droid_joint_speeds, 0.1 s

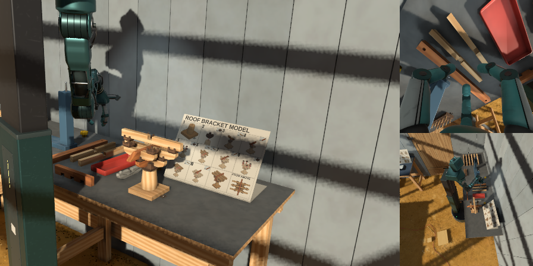R joints -57 14 103 -14 -79 -161, 338 344 176, 0 -1 -100, -81 -58 0, 50, tips 0 -33 152, 29 17 152, -29 16 152. Torso joints 751. Base. Camera -513 -1314 696, 65 71 -29, 75 -66 7

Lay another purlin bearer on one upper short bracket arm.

[-0.25, -0.12, -0.58, 0.07, 0.73, -0.02, 0.66, 0.000, 0.000, 0.000, 0.000, 0.000, 0.000, 0.000, 0.000, 0.000, 0.000, 0.000, 0.000, 0.00]
